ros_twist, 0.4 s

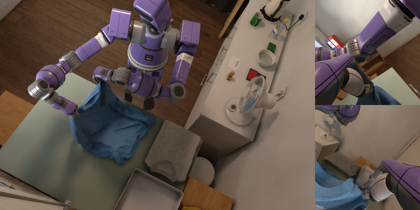R 500 -330 1182, 8 24 -97, 32 91 26, 0, tips 14 39 125, 22 49 125, 6 50 127, -12 47 122. L 275 -247 1178, -6 -16 -98, 33 93 -18, 0, tips 16 -40 125, 21 -51 126, 5 -51 126, -13 -47 122. Base. Camera 941 -74 2426, -41 11 -91, -10 98 16

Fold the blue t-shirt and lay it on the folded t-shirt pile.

right_twist: {linear: {x: 0.007, y: 0.024, z: 0.024}, angular: {x: 0.03, y: -0.01, z: 0.00}}
right_gripper: {position: 0.000}
right_thumb: {thumb_x: 0.000, thumb_y: 0.000, thumb_z: 0.000}
right_index: {index_x: 0.000, index_y: 0.000, index_z: 0.000}
right_middle: {middle_x: 0.000, middle_y: 0.000, middle_z: 0.000}
right_ring: {ring_x: 0.000, ring_y: 0.000, ring_z: 0.000}
left_twist: {linear: {x: 0.004, y: 0.025, z: 0.025}, angular: {x: -0.02, y: -0.01, z: 0.04}}
left_gripper: {position: 0.000}
left_thumb: {thumb_x: 0.000, thumb_y: 0.000, thumb_z: 0.000}
left_index: {index_x: 0.000, index_y: 0.000, index_z: 0.000}
left_middle: {middle_x: 0.000, middle_y: 0.000, middle_z: 0.000}
left_ring: {ring_x: 0.000, ring_y: 0.000, ring_z: 0.000}
cmd_vel: {linear: {x: 0.000, y: 0.000}, angular: {z: 0.000}}
